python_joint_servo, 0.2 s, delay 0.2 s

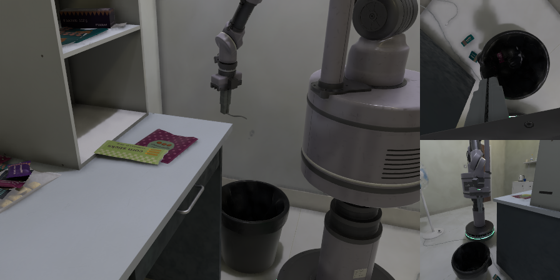R joints -31 68 81 -10 32 -3, 503 283 715, 8 3 -100, 47 -88 1, 1. Torso joints 125. Camera -881 588 1282, 88 -16 -44, -18 -98 0
arm.servo_j([-0.548, 1.178, 1.405, -0.182, 0.551, -0.047])
arm.gripper.move(0.001)
torso.move(0.125)

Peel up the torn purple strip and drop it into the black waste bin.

arm.servo_j([-0.478, 1.402, 1.282, -0.166, 0.400, -0.051])
arm.gripper.move(0.000)
